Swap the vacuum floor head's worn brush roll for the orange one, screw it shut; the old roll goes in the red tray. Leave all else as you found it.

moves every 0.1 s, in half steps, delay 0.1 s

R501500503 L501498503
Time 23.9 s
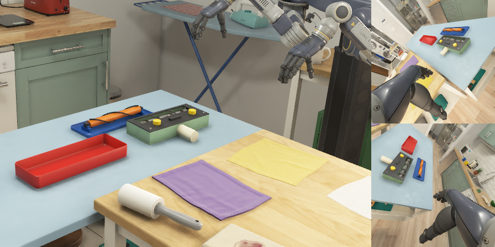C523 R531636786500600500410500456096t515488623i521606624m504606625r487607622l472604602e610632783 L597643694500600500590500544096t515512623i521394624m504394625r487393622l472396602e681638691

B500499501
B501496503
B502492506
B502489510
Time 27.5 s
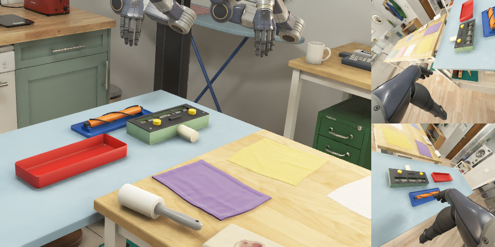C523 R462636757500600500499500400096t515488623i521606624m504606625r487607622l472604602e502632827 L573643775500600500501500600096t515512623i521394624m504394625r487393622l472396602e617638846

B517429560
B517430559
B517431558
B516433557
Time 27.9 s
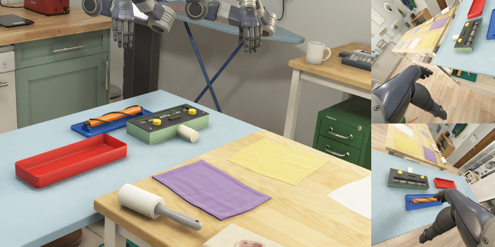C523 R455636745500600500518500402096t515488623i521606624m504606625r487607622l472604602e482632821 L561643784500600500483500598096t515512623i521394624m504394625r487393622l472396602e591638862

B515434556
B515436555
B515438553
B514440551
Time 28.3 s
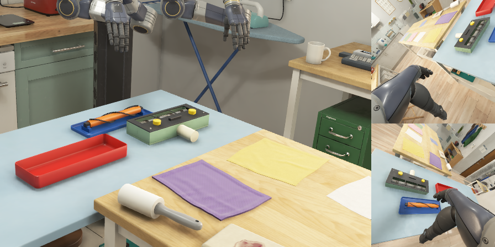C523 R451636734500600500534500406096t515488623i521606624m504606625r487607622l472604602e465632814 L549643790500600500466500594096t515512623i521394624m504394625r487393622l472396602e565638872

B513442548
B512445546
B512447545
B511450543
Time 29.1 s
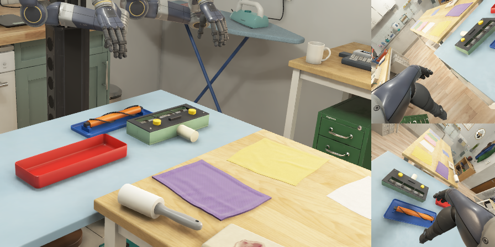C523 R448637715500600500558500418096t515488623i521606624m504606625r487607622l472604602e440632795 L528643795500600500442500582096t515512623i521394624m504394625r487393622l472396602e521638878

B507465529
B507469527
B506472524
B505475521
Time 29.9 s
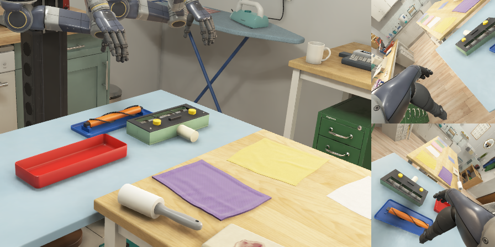C523 R449637705500600500568500427096t515488623i521606624m504606625r487607622l472604602e429632782 L517643795500600500432500573096t515512623i521394624m504394625r487393622l472396602e497638877

B501493505
hold
hold
hold
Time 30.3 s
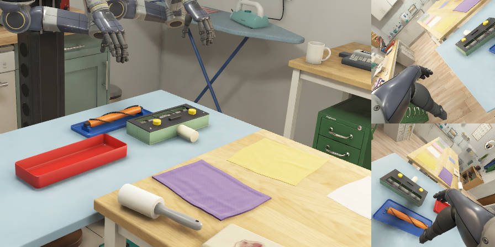C523 R449637704500600500569500428096t515488623i521606624m504606625r487607622l472604602e428632781 L516643795500600500431500572096t515512623i521394624m504394625r487393622l472396602e494638876

hold
hold
hold
B503500500
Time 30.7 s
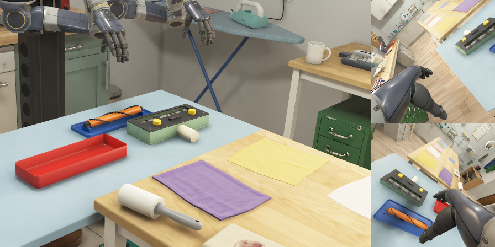C523 R449637704500600500569500428096t515488623i521606624m504606625r487607622l472604602e428632781 L516643795500600500431500572096t515512623i521394624m504394625r487393622l472396602e494638876

B513501502
B526501504
B536502505
B540502505
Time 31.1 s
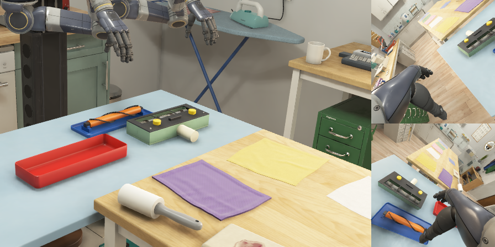C523 R455636700500600499570499429096t515488623i521606624m504606625r487607622l472604602e432632777 L521642792500600500430500571096t515512623i521394624m504394625r487393622l472396602e498638873

B536502504
B525501503
B510500501
hold
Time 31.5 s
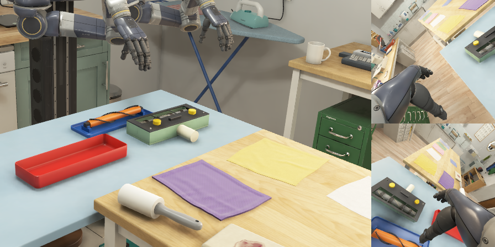C523 R468637690499600500571501429096t515488623i521606624m504606625r487607622l472604602e444632767 L533643782499600500429499571096t515512623i521394624m504394625r487393622l472396602e508638864

hold
hold
hold
hold
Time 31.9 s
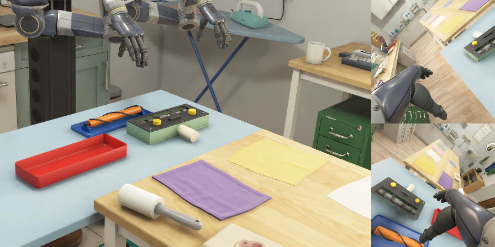C523 R465636692500600500571500429096t515488623i521606624m504606625r487607622l472604602e443632768 L531642784500600500429500571096t515512623i521394624m504394625r487393622l472396602e508638865

hold
hold
hold
hold
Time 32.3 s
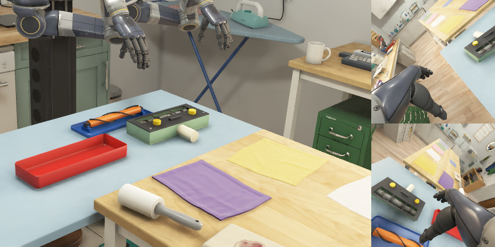C523 R466636691500600500571500429096t515488623i521606624m504606625r487607622l472604602e444632767 L531643783500600500429500571096t515512623i521394624m504394625r487393622l472396602e508638864

hold
Lr500502500
Li501500500m501500500r500520501l501508504
Li502500500r501552487l503537506
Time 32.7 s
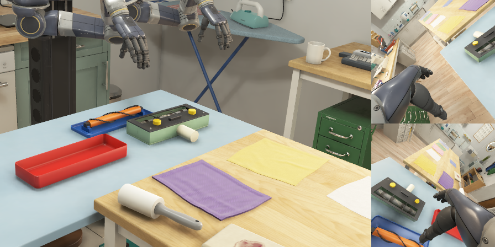C523 R466637691500600500571500429096t515488623i521606624m504606625r487607622l472604602e444632767 L531643783500600500429500571096t515512623i521394624m504394625r488395622l472396602e508638864

Lm502500500r502563457l507561486
Li502500500r502543447l506555457
Lr502515460l505528453
Lr501502486l501504471
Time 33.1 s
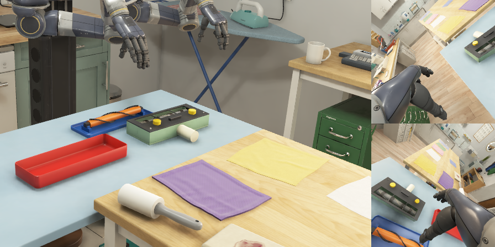C523 R466636691500600500571500429096t515488623i521606624m504606625r487607622l472604602e444632767 L531643784500600500429500571096t515512623i523395624m506394625r489460576l480461578e508638864

Lr500500498l500499491
Lr500500498l500499497
Rr500499500 Lr500499497l500500498
Ri501500500m501500500r500480501l501492504 Lr500500498
Ri502500500m502500500r501448487l503463506 Lr500500498
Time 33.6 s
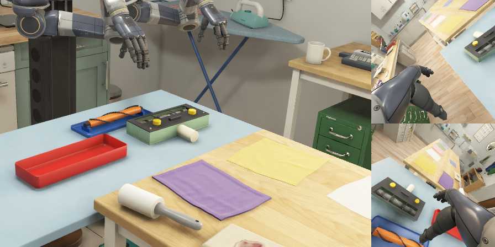C523 R466636691500600500571500429096t515488623i521606624m504606625r487607622l472604602e444632767 L531643783500600500429500571096t515512623i524395624m506394625r490460568l479461560e508638864

Rr502437457l507439486
Ri502500500r502457447l507445457
Rr502485460l505472453
Rr501498486l501496471
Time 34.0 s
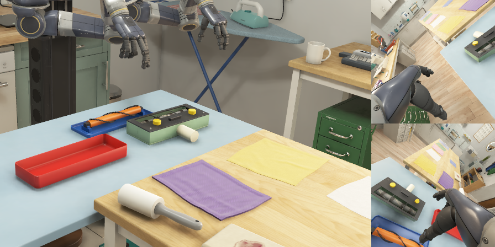C523 R466636691500600500571500429096t515488623i523605624m506606625r489541584l478543590e444632767 L531643783500600500429500571096t515512623i524395624m506394625r490460566l479461559e508638864

Rr500500498l500500493
Rr500500498l500500498
R498496499r500500498l500500498
R499490494498502496500r500500498l500500498
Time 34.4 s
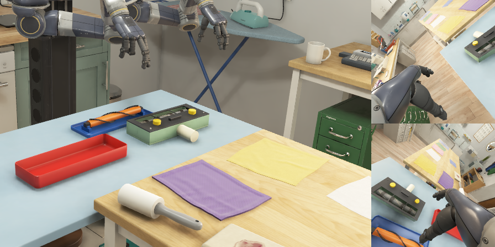C523 R466636691500600500571500429096t515488623i524605624m506606625r490540569l479538562e444632767 L531643783500600500429500571096t515512623i524395624m506394625r490460566l479461559e508638864

R501482491497504493500r500500498l500500499e502504485
R503472488494504491500e503506476
R504462483492506490500e504506474
R506452480490508486500e505504470
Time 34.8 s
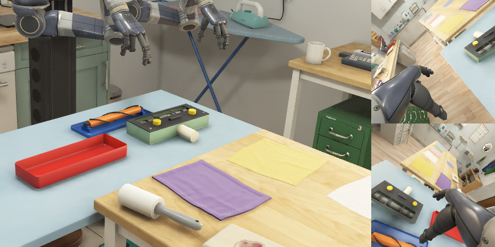C523 R467633689504600497569496428096t515488623i524605624m506606625r490540567l479538560e444632765 L531643784500600500429500571096t515512623i524395624m506394625r490460566l479461559e508638864

R508444479489508484500e505506463
R508436479487508483500l500501500e504506460
R510432480486508481500e503508454
R511430483484508480500e501510446
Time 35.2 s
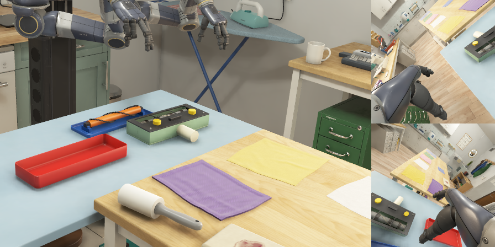C523 R470621685514598488563482425096t515488623i524605624m506606625r490540566l479539560e445633757 L531643783500600500429500571096t515512623i524395624m506394625r490460566l479461559e508638864

R511428486484508480500e499512445
R513430491483506482500e496510438
R515434495484504485500e493510432
R517440499482504487500e488512429
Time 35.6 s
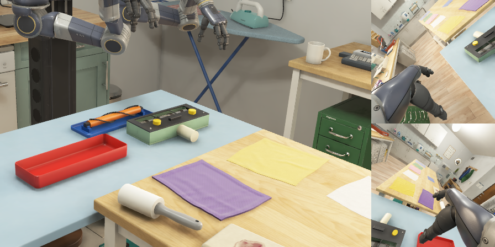C523 R474605681526593475555464425096t515488623i524605624m506606625r490540566l478539560e445635745 L531643783500600500429500571096t515512623i524395624m506394625r490460566l479461559e508638864

R522450502484504488500e483512425
R526466504486502491500e479512425
R527482505489502498500e476508426
R529498502492502502500e470508424
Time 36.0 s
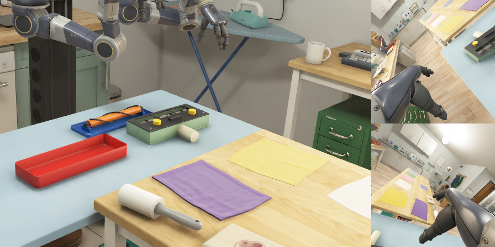C523 R480594681532587463550451428096t515488623i524605624m506606625r490540566l478539560e441637729 L531643783500600500429500571096t515512623i524395624m506394625r490460566l479461559e508638864

R530516498492504505500e464508423
R529536495497504508500e458506424
R529554495502504511500e457504430
R531566496506504513500e457496437
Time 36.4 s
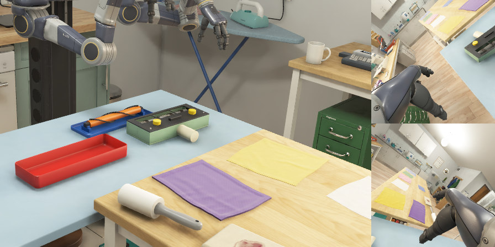C523 R487598681527587458550450429096t515488623i524605624m506606625r490540566l478539560e433639712 L531643783500600500429500571096t515512623i524395624m506394625r490460566l479461559e508638864

R534574503509506513500e461490447
R533578511514506511500e466486457
R530582519518506509500e474480467
R528582523521510508500e478468472
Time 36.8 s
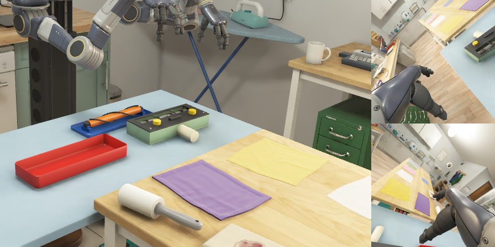C523 R494614681516591463551460424096t515488623i524605624m506606625r490540566l478539560e425637701 L531643783500600500429500571096t515512623i524395624m506394625r490460566l479461559e508638864

R523580524523514508500e484464480
R515578521525518506500e490464486
R506574516523522505500e491460487
R496568507521528504500e491460492 Le503502495
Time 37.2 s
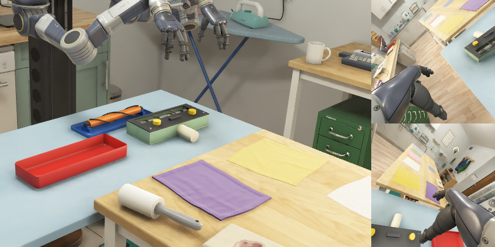C523 R499633686507597477545476414096t515488623i524605624m506606625r490540566l478539560e421630696 L531643784500600500429500571096t515512623i524395624m506394625r490460566l479461559e508638865

R488560497519532503500e492460495
R482554491517534504500e493464496
R477546483515536502500e492466497
R474540481512536500500e492468497
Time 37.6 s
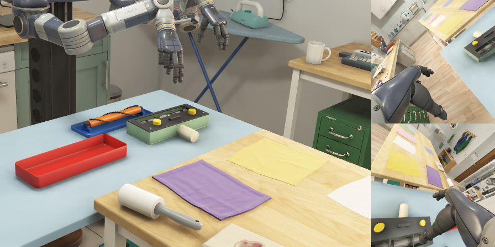C523 R498647686500599490523490403096t515488623i524605624m506606625r490540566l478539560e419621694 L531643783499600500429500571096t515512623i524395624m506394625r490460566l479461559e508638864

R473536478510534499500e496476500
R476526478507532500500e496474502
R476520478506530499500e496476502
R477514481504528498500e499484502
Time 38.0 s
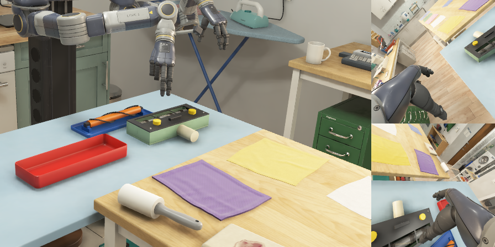C523 R493655682498600497497497400096t515488623i524605624m506606625r490540566l478539560e418615694 L531643783500600500429500571096t515512623i524395624m506394625r490460566l479461559e508638864

R479510484503522499500e501486503
R482508487501518498500e499488502
R488506490501514498500e501492503
R490502494501508498500
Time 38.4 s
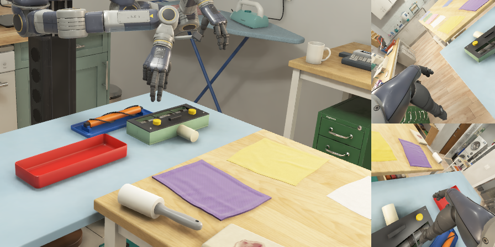C523 R489658679500600500480500402096t515488623i524605624m506606625r490540566l478539560e417611694 L531643783500600500429500571096t515512623i524395624m506394625r490460566l479461559e508638864

R494500498
hold
hold
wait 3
R496498500
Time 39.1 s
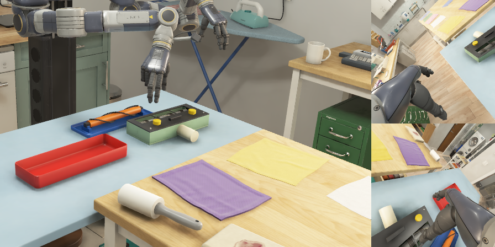C523 R488658678500600500476500403096t515488623i524605624m506606625r490540566l478539560e416611694 L531643783500600500429500571096t515512623i524395624m506394625r490460566l479461559e508638864

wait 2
R496518500t500502501i500497501m500498500 L492504479500516500500t500498501i500503501m500502500
R496540500t500510501i500487501m500490500 L488512452500532500500t500490501i500513501m500510500
R496560500t500511501i500485501m500488500 L484520428500546500500t500489501i500515501m500512500
R496566500t500513501i500488500m500488500e504530498 L482524413500558500500t500487501i500512500m500512500e524514444
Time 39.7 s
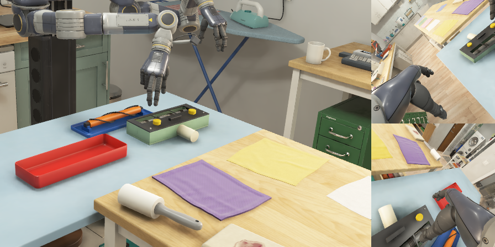C523 R488662678500600500476500403096t515491624i524601626m506603625r490540566l478539560e416613693 L530644779499600500438500579096t515509624i524399626m506397625r490460566l479461559e509640861

R496556500t500512500i500490500m500488500 L481524407500564500500t500488500i500510500m500512500e525512438
R496538502500500500500t500512500i500489500m500488500 L478524408498564499500t500487500i500511500m500512500e523514430
R496518502t500511500m500488500 L478526408498564499500t500489500m500512500e523508420
Rt500512500m500495500r500500499l501500499 L479526406498564499500t500489500m500505500r500500499l500500499
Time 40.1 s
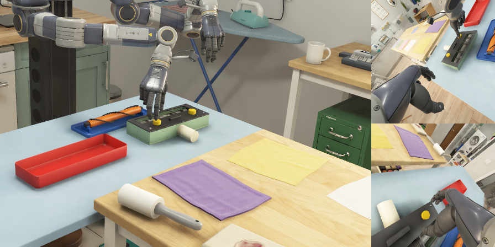C523 R487675678500600500476500403064t515507624i524584626m506587625r490540566l478539560e416619692 L527650759499600500480499598064t515493625i524416626m506413625r490460566l479461559e515642847

Rt500501500m501498500l501500500 L480524404498564499500t500499500m500502500r499500500l501500500
Rt500506499i500495499m500495499l500500499 L478526403498566499500t500492499i500506499m500505499r500500499l501500500
Rt501520496i499488498m500487497r500500498l500500498 L479526406498566499500t501478495i499513498m500514497r500500497l500499498
Rt500505500i500498500m500497500r500501500l500499500 L480528409498564499500t500495500i500502500m500503500r501500500l500500501
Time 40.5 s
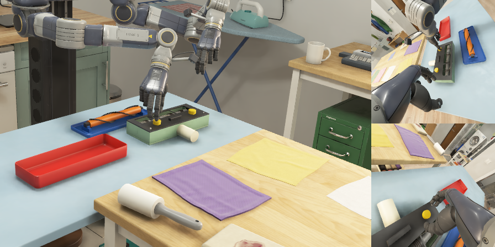C523 R487675678500600500476500403050t515514624i524579625m506581625r490540566l479539560e416619692 L523656738499600500528500596050t515485624i524421625m506420625r490460566l479461559e518642827

R497500501t500494501i500505501m500503501r500500501l500500501 L480536412498562499500t500507501i500495501m500497501r500500501l500500501
L481546414499558497500
Ri500504500 L483556423499552497500
L486558432498548499500
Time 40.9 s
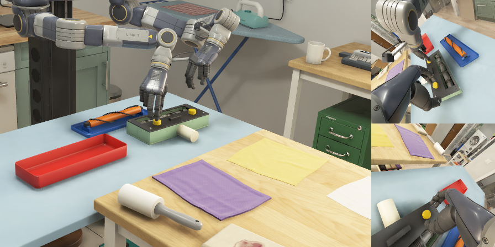C523 R487675678500600500476500403047t515517625i524578626m506578625r490540566l478539560e416619692 L519664718500600500569500573046t515483624i524422626m506422625r490460566l479461560e515639802

R497498501 L488548448498538499500m500499500
L491534466498524499500
L495516485498512499500
hold
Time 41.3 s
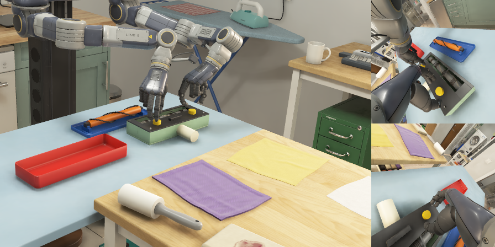C523 R487676677500600500476500403050t515514625i524579625m506579625r490540566l478539560e416619692 L516675706500600500586500550050t515486625i524421626m506421625r490460566l479461560e506635782

hold
hold
hold
L497500501
